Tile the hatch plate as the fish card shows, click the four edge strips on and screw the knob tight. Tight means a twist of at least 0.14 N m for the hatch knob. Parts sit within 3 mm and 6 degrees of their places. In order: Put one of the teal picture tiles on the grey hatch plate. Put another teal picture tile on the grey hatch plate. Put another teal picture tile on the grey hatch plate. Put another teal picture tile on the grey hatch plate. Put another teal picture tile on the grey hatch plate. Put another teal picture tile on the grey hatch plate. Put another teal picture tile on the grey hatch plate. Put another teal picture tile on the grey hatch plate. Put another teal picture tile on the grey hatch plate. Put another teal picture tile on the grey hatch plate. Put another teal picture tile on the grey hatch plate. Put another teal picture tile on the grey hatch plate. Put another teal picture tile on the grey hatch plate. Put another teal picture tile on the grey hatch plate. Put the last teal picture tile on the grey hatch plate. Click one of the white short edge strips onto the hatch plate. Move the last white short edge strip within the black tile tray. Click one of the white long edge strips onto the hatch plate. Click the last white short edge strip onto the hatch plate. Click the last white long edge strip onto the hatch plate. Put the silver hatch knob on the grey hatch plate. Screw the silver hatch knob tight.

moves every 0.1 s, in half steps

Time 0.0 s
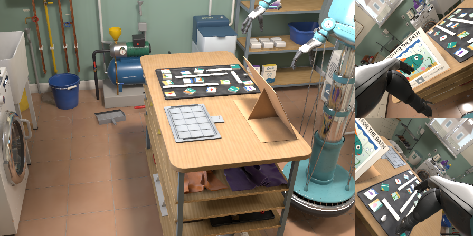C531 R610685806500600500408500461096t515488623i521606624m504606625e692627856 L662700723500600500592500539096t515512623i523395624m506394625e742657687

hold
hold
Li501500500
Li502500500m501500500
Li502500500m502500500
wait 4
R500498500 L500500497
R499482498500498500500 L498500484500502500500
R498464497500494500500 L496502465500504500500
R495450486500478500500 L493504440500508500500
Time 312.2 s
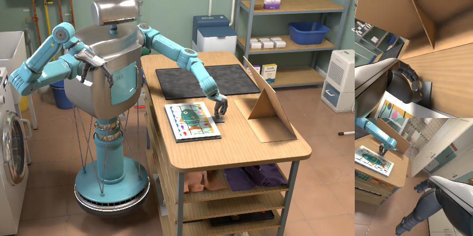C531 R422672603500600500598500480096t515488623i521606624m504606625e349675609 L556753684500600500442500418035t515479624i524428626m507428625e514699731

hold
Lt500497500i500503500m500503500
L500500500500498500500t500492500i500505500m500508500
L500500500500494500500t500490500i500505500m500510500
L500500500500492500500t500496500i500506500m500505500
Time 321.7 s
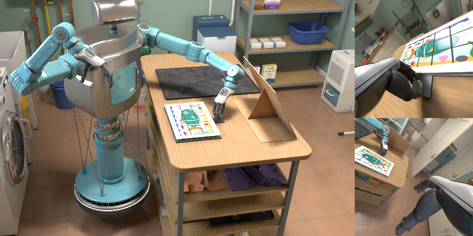C531 R421672603500600500598500480096t515488623i521606624m504606625e349675609 L555753684500600499558500581022t516473625i524435625m507435625e525698753

Lt499496499i500502499m500502499
L500502497500498500500t500501500i500499500m500499500
L500502497502488499500t500501500
L499502498503468500500t499501500i500498500m500498500
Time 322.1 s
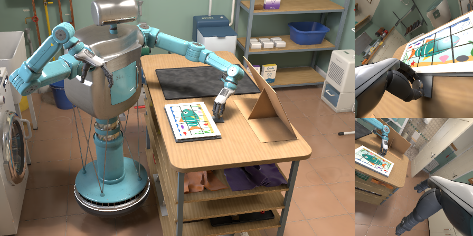C531 R421672603500600500598500480096t515488623i521606624m504606625e349675609 L556753684500600499557500582025t517475625i524434625m507434625e525698753

L500500500501448502500t499501500i500497500m500497500
L500500500500428500500t500503500i500495500m500494500e516496588
L498500501500416500500t500504499i500495500
L498500501498414501500t499503499
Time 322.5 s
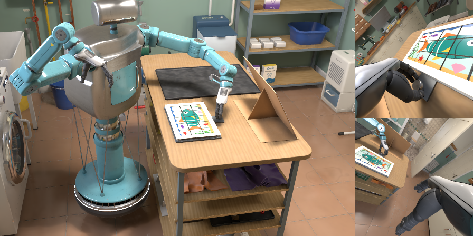C531 R422672603500600500598500480096t515488623i521606624m504606625e349675609 L556754684500600501513499599034t516478625i524430625m507429625e528697769

L500500500497418500500t499500500
L500500500498420501500
L499500498498420501500
L500500500498420501500
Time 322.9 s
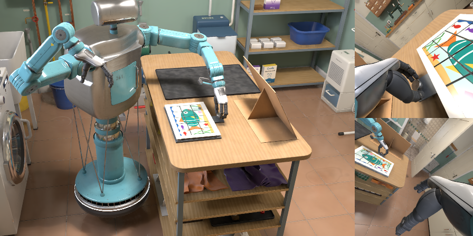C531 R421672603500600500598500480096t515488623i521606624m504606625e349675609 L555754684500600500457500590035t516478625i524428625m507428625e529694775

L500498500500414500500
L502498499500404500500
L502498499500396500500
L502500499500394500500
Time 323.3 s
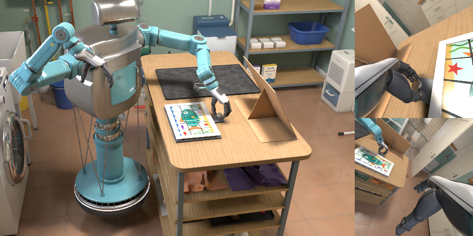C531 R422672603500600500598500480096t515488623i521606624m504606625e349675609 L556753684499600500410499544035t516478625i524428625m507428625e528695768

L502500499502394499500e483510410
L500502500502394499500
L498500501502392499500
L498502501501392502500
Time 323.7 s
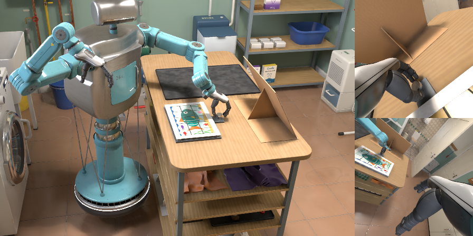C531 R421672603500600500598500480096t515488623i521606624m504606625e349675609 L556753684500600499405500470035t516478625i524428625m507428625e524698750

L498502501501400502500e455502401
L497502502503414500500
L498500501503438500500
L497500500501470502500
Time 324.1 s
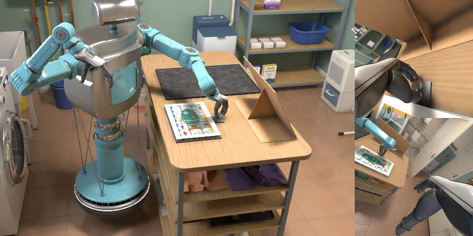C531 R422672603500600500598500480096t515488623i521606624m504606625e349675609 L556753684500600500439500421035t516478625i524428625m507428625e515698732

hold
hold
hold
L500502500500498500500t500497500i499502500m500502500
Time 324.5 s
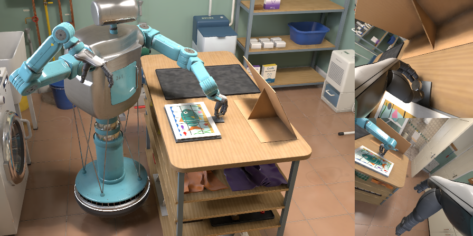C531 R422672603500600500598500480096t515488623i521606624m504606625e349675609 L556753684500600500442499419035t516478625i524428625m507428625e514698730

L500502500500494500500t500494500i499507500m500508500
L500500500500492500500i500510500
Lt499495500i500504500
Lt500499500m500501500
